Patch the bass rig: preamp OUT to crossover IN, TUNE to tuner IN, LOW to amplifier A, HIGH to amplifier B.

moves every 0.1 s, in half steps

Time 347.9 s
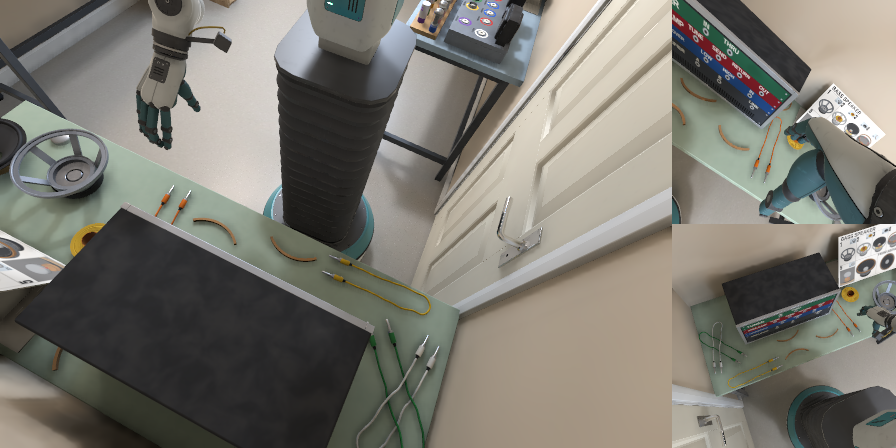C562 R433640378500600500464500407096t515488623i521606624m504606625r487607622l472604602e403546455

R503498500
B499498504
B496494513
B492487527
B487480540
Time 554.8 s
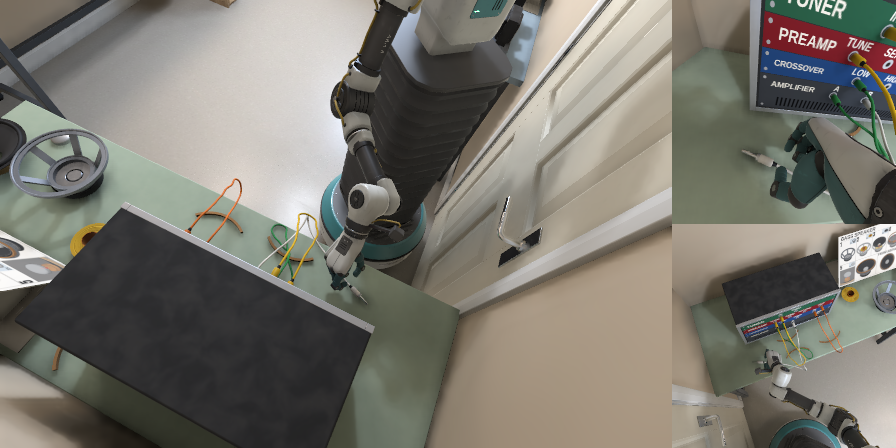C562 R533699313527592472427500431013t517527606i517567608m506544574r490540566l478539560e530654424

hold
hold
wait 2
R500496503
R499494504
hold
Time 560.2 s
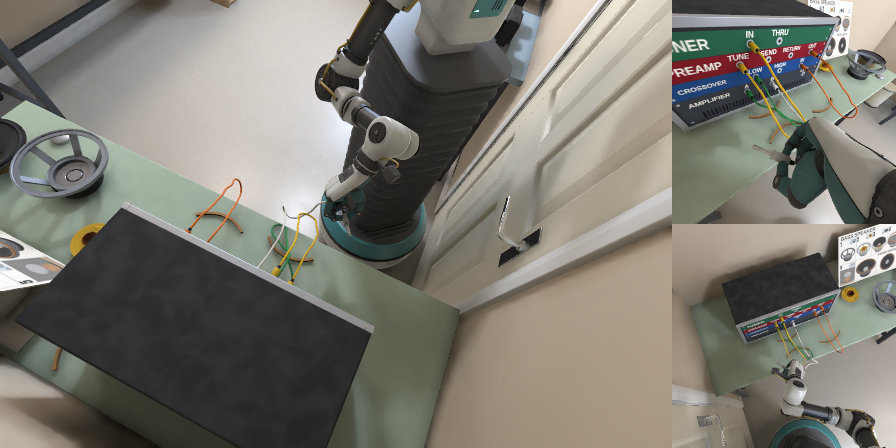C562 R524672345517591463402512485001t518535606i519556608m507545562r490543556l478542551e516651438

R389472524519516521500
R385472493528510523500
R385468468530508523500
R386462455527510518500
R388460449520518511500
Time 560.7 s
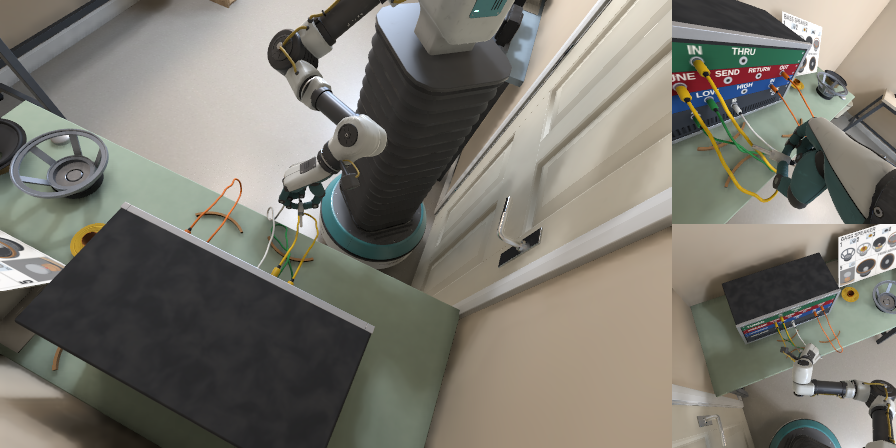C562 R496666344499598480400498496001t518535606i519556608m507545562r490543556l478542551e489628428

R392462448511524505500
R404474450500532497500
R415490453491536492500
R435508458487538488500
R452522463484538488500
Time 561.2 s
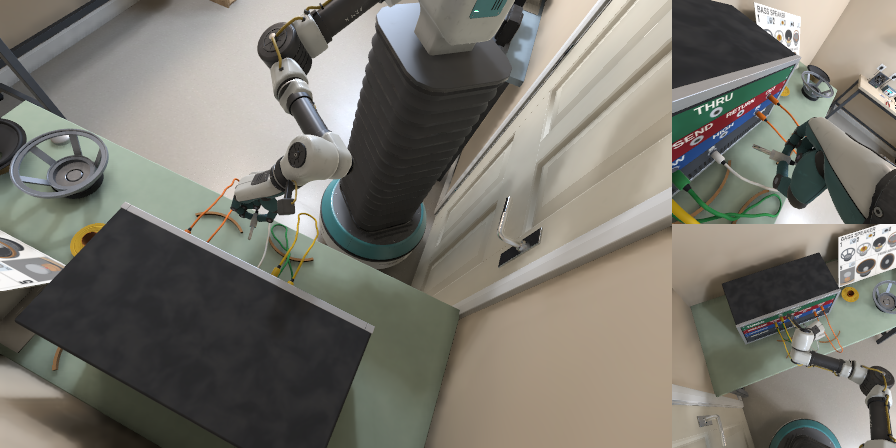C562 R475661334497598483402500518001t518535606i519556608m507545562r490543556l478542551e488620417

R471536467481538485500
R482544469481538485500
R494550472483534483500
R505552474485530486500
R514548477488526489500
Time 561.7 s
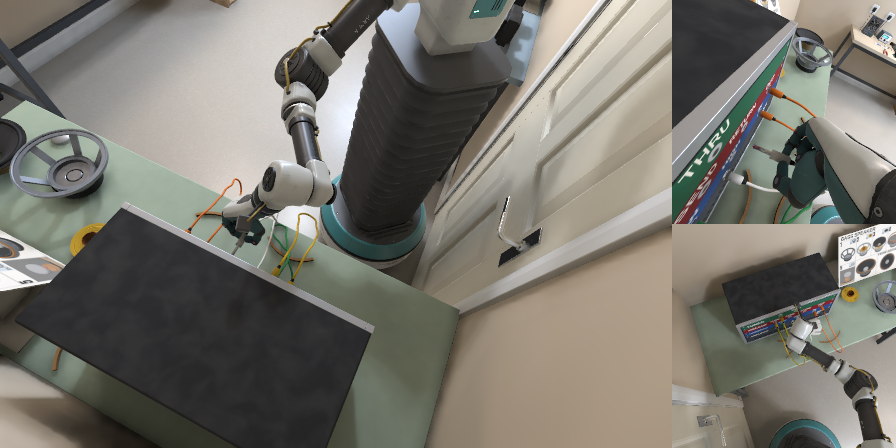C562 R469672325503595469413518547001t518535606i519556608m507545562r490543556l478542551e498628409

R519540483491520489500
R518530487494514492500
R513520493497510494500
R508508497497506497500
hold
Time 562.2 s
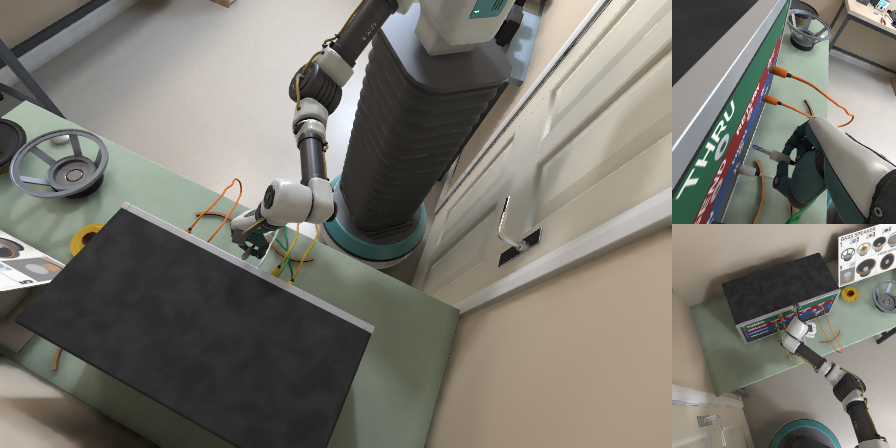C562 R472680321505593464421525555001t518535606i519556608m507545562r490543556l478542551e505632405

hold
hold
R501496501
R501496501499498501500
R499496499497492503500
R497496497493484504500
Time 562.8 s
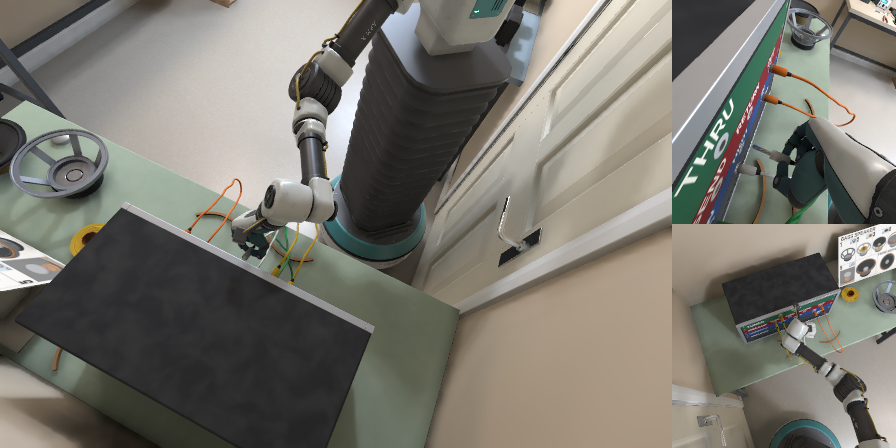C562 R472680321505593463420526554001t518535606i519556608m507545562r490543556l478542551e505632406

R496496496489478506500
R497496494489478506500
R495494490490486505500
R494496486494494503500
R494496486496498502500
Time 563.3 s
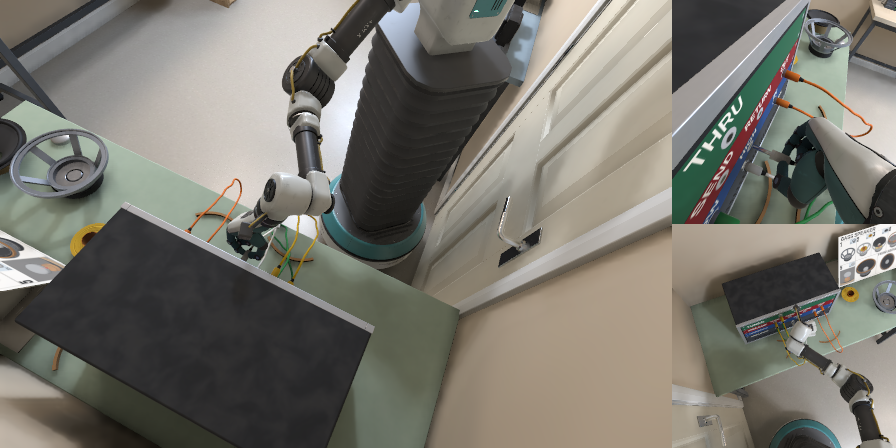C562 R471680319506590457413526541001t518535606i519556608m507545562r490543556l478542551e501631410

R495496485
R498496490499500501500
hold
hold
hold
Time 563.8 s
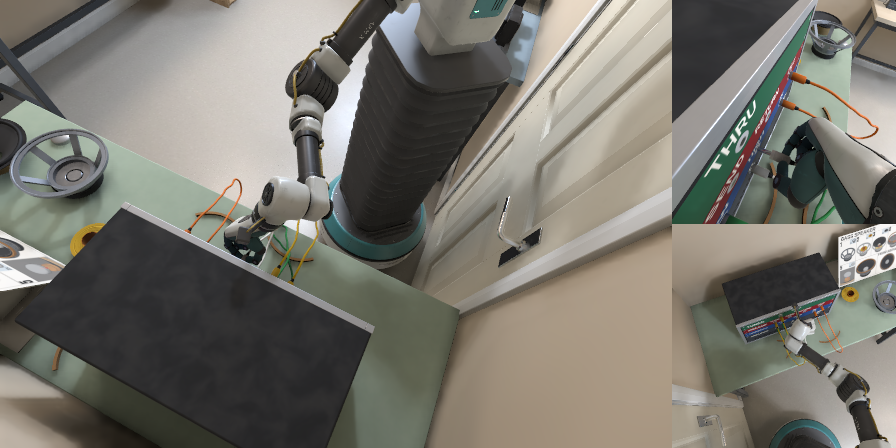C562 R470680316506590457412526541001t518535606i519556608m507545562r490543556l478542551e503632408

hold
R500496497
R497496492
R495496487
R494494486
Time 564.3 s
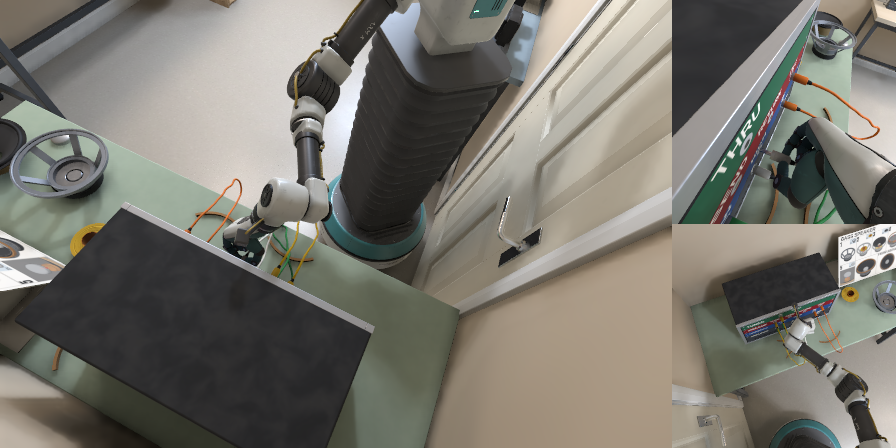C562 R469680315506590457412525541001t517535606i519556608m507545562r490543556l478542551e504632406

R492494482
R492496482
hold
hold
hold
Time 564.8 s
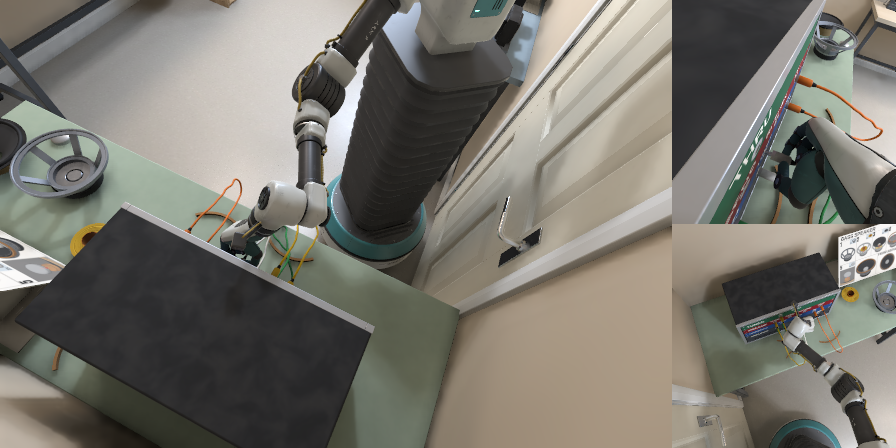C562 R468680314506590457413525541001t517535606i519556608m507545562r490543556l478542551e506631403

R500496497t504519489i504483489
R502496504t501507497i501493497
R504496507t500499500i500501500
R507496510t500497500i500503500
R510498515t500495499i500504499
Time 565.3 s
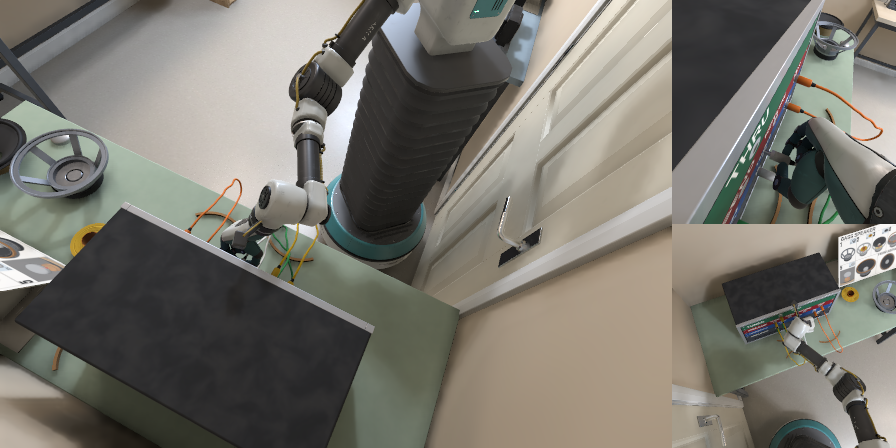C562 R469679314506590456412526541004t517533607i518558608m507545562r490543556l478542551e505632405

R513498521t499493501i499508499m500499505r500498503l501498502
R513496521t500495500m500498507r500499503l500499503
R510496515t500500501i499504500m500499508r500498506l501498506
R505496510m500500506r500500504
Rt500502500m500500505l500500503
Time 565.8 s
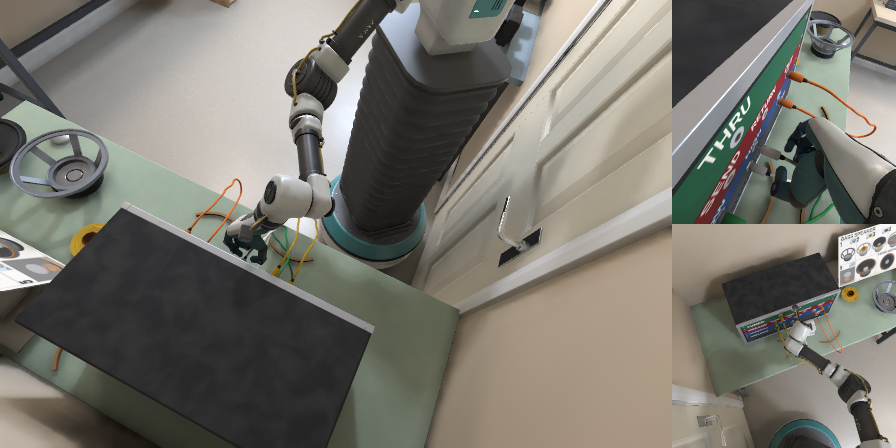C562 R471680317506590456412526541012t517528607i517566607m507544570r490541561l478540556e502632409

Ri500499500r500500502l500500502
Rt500505499i500495500r500499504l500500502
Rt500504500
Ri500495500
Rt500502500i500495500
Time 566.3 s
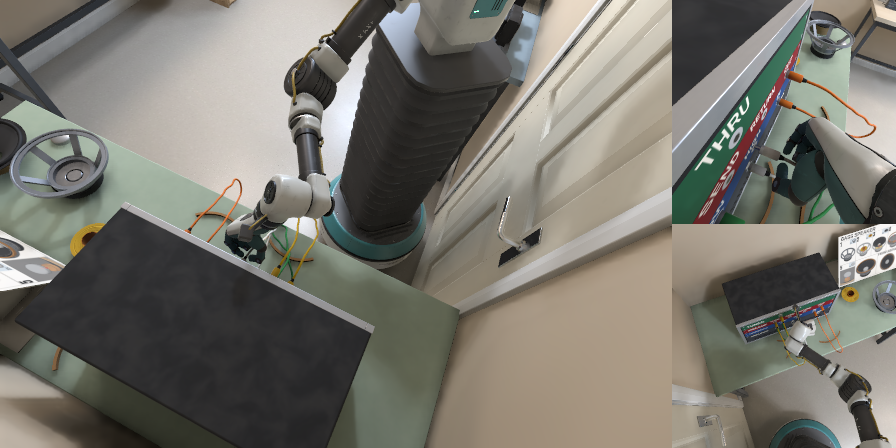C562 R471680318506590456412526541005t517532606i518562608m507543574r490540566l478539559e502632409

hold
Rt500502500i500497500
Rt500503500
Ri500499500
Rt501500499i501498499
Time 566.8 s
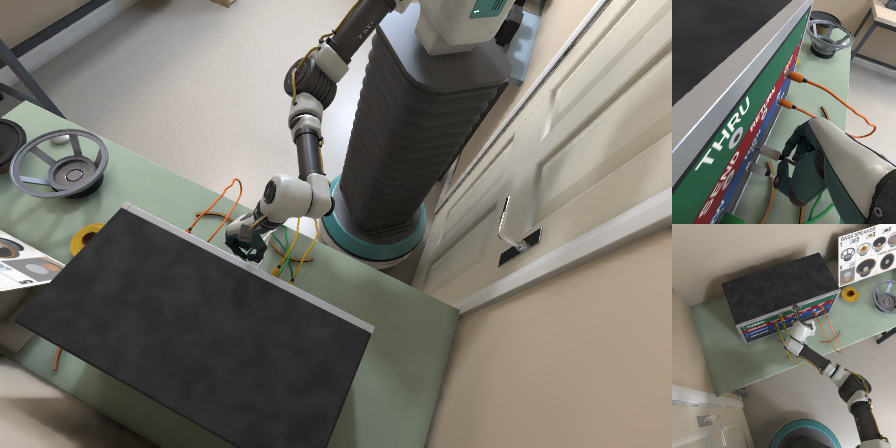C562 R471680318506590456412526541000t517535607i518557608m507543574r490540566l478539559e502632409

Rt501504497i501494497m500500498r500500498l501500499
Rt501508495i502490495m500500497r500500497l501500497
R503496500t501506497i501493497m500500497
R500496497m500500497r500500497
R498496493t500504499i500496499m500500497r500500497l501500498
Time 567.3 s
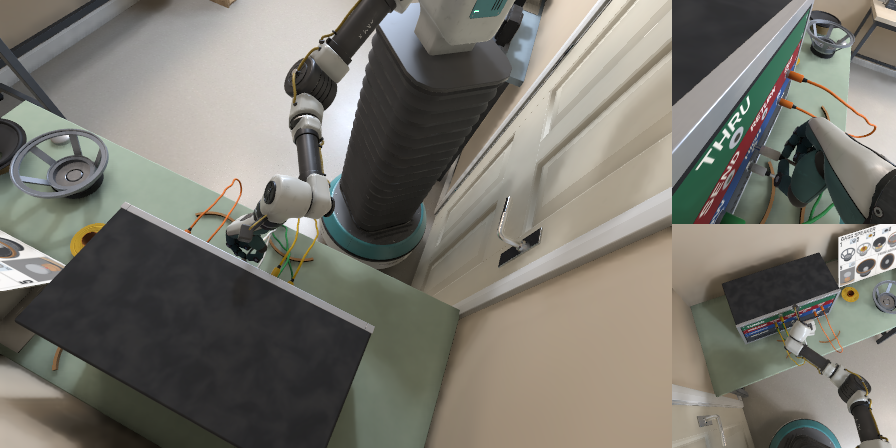C562 R471680317506590457412526541000t517537605i519554607m507543570r490540563l479540556e502632409

R495496487t500503499m500500497l501501498
R495496482t501502499i501497499m500500497r500500497l500501498
R492494479t502502500m500500497l500500498
R491494475t502501500i501498499m500501498r500501498l500501499
R492496473m500500501r500501500
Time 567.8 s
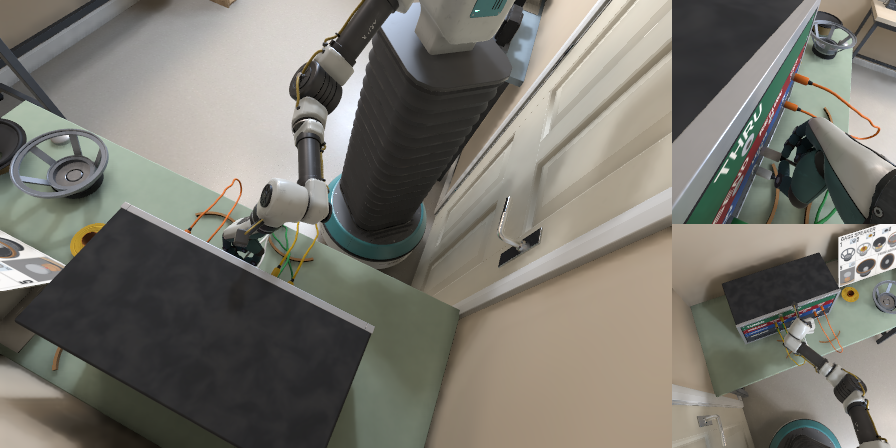C562 R469680315506590457413526541000t516536606i519554607m507544566r490541559l479541553e505632405

R492496473t501501500i499499500m500500503r500501501l500500502
R492494473r500500502
R491494472t501502500i500498500
R491494475t501503499i500497500
R495494485m500500499r500501499l500500499
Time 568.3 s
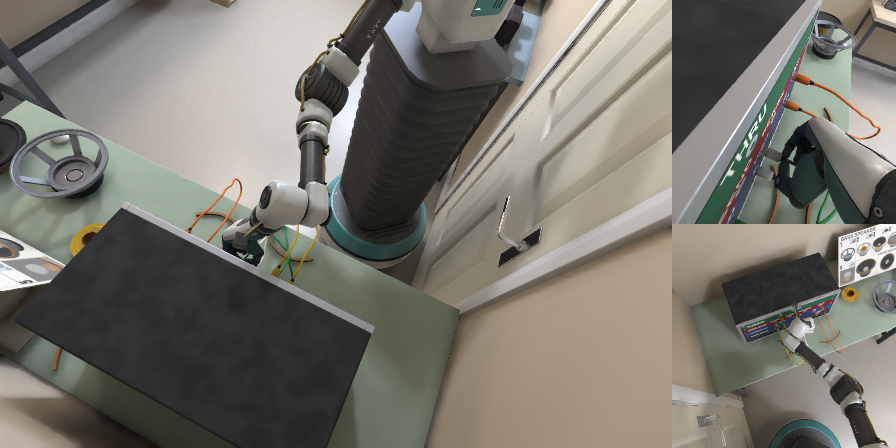C562 R469680315506590457413525542000t516536605i519554606m507544569r490541561l478540555e507632402

R501494493m500500498r500501498
R503494497l500500498
R504494501
Rt501500500i500501501m499500501r500500501l501500501
Rt501496501i499508501m499499503r500499504
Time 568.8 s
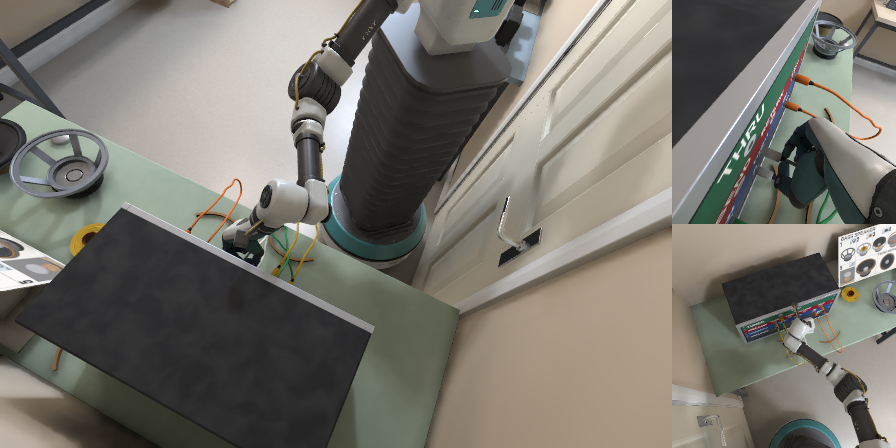C562 R469680315506590456412526541000t517535606i519554607m506544567r490542560l479540554e504632406

Rt501492502i498512501m500498505r500500504l501499506
Rt500491502i498512501r500500504
Rt500495501m500500502r500500502
Rt500498499i500502500m500502503r500500502
Rr500499501
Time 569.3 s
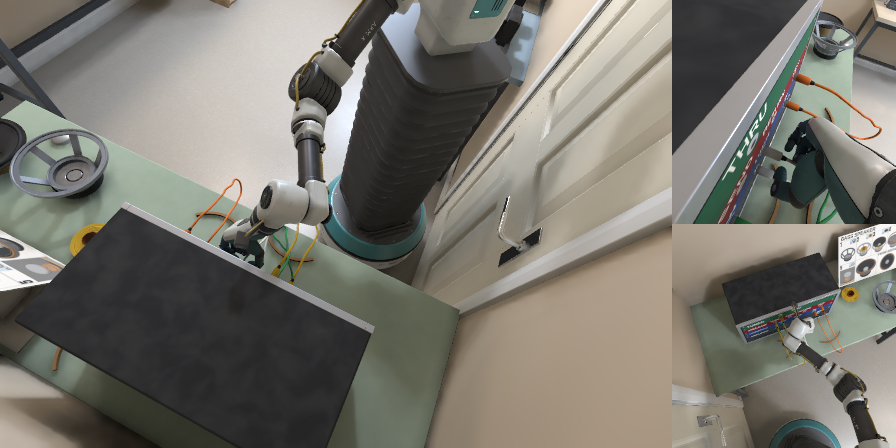C562 R469680314506590456412526541013t517527607i517567608m506543573r490541565l479539560e505632405

Rr500499501
hold
hold
R502490507
R503484514
R505474524
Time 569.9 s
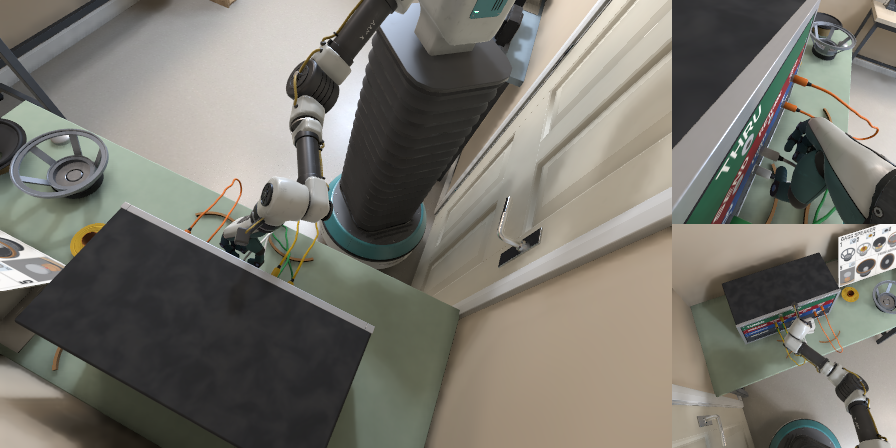C562 R470678316506590456412526541013t517527606i517567608m507544574r490540566l479539560e503631407

R505468530
R502462530506494508500
R499462527512490517500t500497500i500503500
R498462526516486524500
R496464527519484526500t499495500i499505500
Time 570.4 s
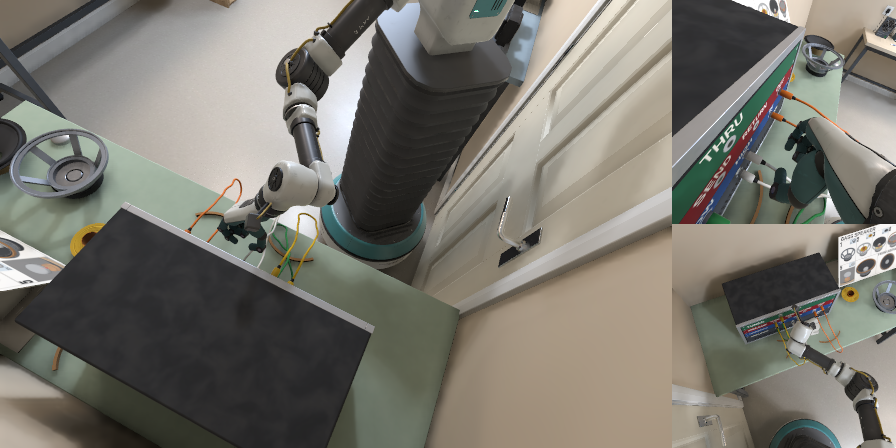C562 R469671322499593463408513536017t517525606i517569608m507544574r490540566l479539560e497629412

R497464530521482528500
R495466531521484528500t499495500i499505499
R494466533522484529500
R495464531522484529500t500497500i500503500
R497464533522484526500t500498500
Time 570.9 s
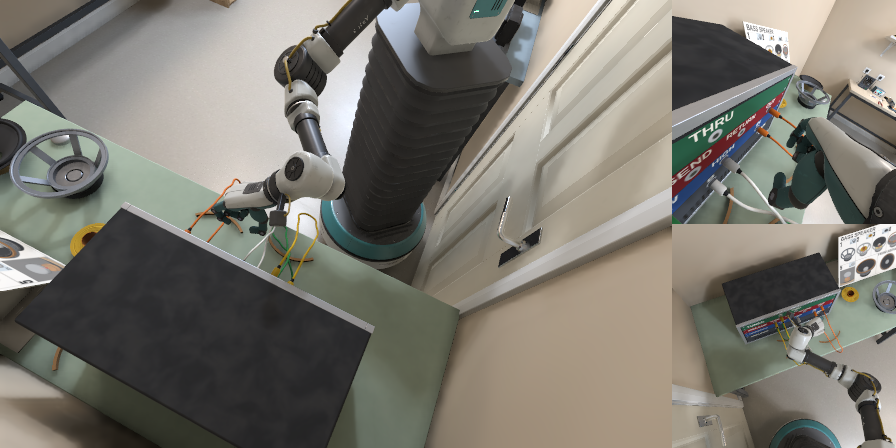C562 R467663330481596478404486523026t516519606i516575608m507544574r490540566l479539560e496629415

R499464533522486526500i500501500
R499466530519488524500
R501472525516490521500
R499478518513492515500
R502484513509494511500
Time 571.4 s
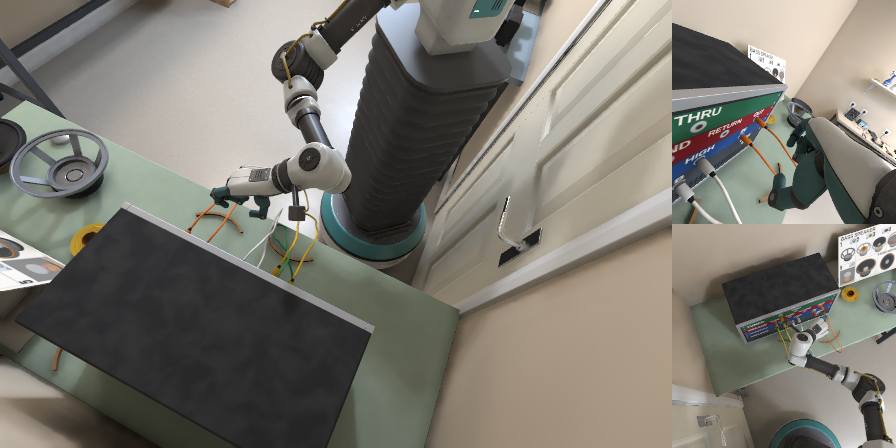C562 R466657336467594489406468512027t516518606i516576607m507544574r490540566l479539560e494629418

R502488507
hold
hold
hold
hold
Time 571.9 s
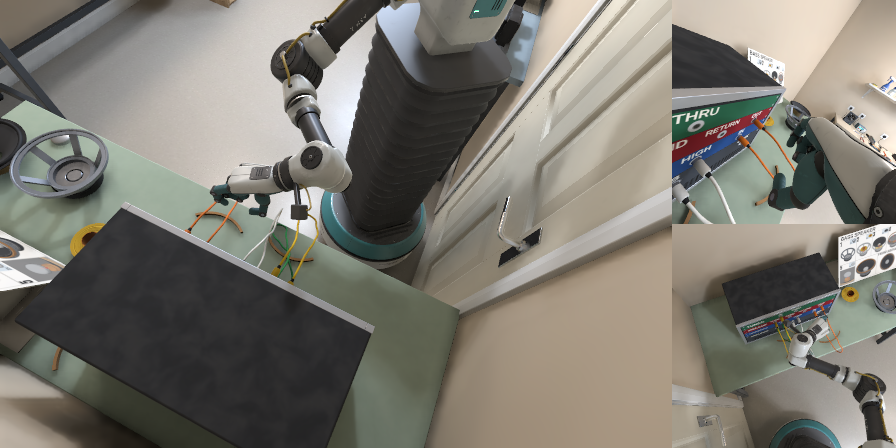C562 R466656337466593490406467511027t516518606i516576607m507544574r490540566l479539560e494629419

hold
hold
hold
hold
hold
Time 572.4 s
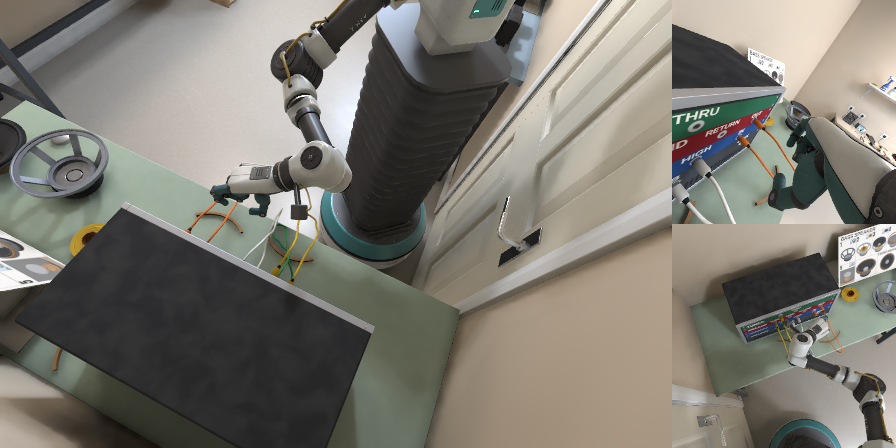C562 R466656337466593490406467511027t516518606i516576607m507544574r490540566l479539560e494629419

done
